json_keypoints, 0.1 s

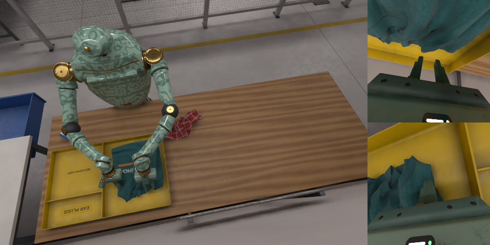R 672 -90 25, 51 10 -86, 1 -99 -11, 0. L 716 92 68, 57 -1 -82, 0 100 -2, 29. Base. Camera 852 290 1137, -42 5 -91, 18 98 -3
{"right": {"points": [611.0, -101.9, 128.4, 671.6, -80.4, 26.6, 671.7, -100.3, 24.4]}, "left": {"points": [647.6, 93.6, 166.8, 716.3, 116.8, 68.1, 716.5, 67.8, 68.8]}, "base": [0.0, 0.0, 0.000]}

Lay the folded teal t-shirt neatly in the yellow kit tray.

{"right": {"points": [611.5, -102.0, 126.6, 671.9, -79.3, 24.8, 672.0, -101.8, 22.3]}, "left": {"points": [649.5, 77.4, 158.2, 719.4, 100.2, 60.2, 719.5, 51.2, 61.1]}, "base": [0.1, 0.1, 0.000]}
